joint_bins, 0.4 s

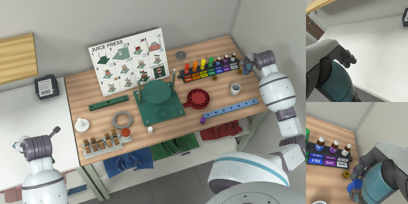R joints -32 38 74 95 35 -77 25, 102 -976 145, 0 0 -100, 26 -96 0, 17, tips 21 39 153, 34 76 154, 8 76 154. L joints 69 13 -48 85 27 -94 45, 808 -33 291, 0 0 -100, -100 0 0, 119, tips 21 14 152, 30 -130 154, 6 -130 154. Torso joints 569. Base. Camera 157 163 1406, 23 -48 -84, -91 -42 -1

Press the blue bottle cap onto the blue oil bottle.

145 160 108 104 124 125 141 5 128 128 128 128 128 128 128 128 128 128 128 128 128 128 128 128 255 128 128 128 128 128 128 128 128 128 128 128 128 128
